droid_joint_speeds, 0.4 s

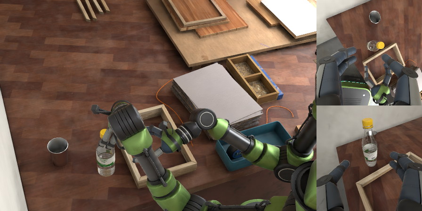R joints -9 -1 118 54 -68 57, 603 -37 164, 87 29 -40, 31 -95 0, 95, tips 0 -56 145, 12 56 147, -12 56 146. L joints -8 39 108 40 -101 128, 663 59 310, 39 -10 -91, 19 -96 19, 59, tips 0 39 146, 12 -38 147, -12 -38 147. Torso joints 164. Camera 242 817 1344, 23 -65 -72, -92 -39 6

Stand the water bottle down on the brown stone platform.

[0.00, -0.01, 0.03, -0.01, -0.01, 0.02, 0.25, 0.000, 0.000, 0.000, 0.000, 0.000, 0.000, 0.000, 0.000, 0.000, 0.01, -0.01, 0.02, 0.01, -0.01, -0.01, 0.53, 0.000, 0.000, 0.000, 0.000, 0.000, 0.000, 0.000, 0.000, 0.000, 0.000]
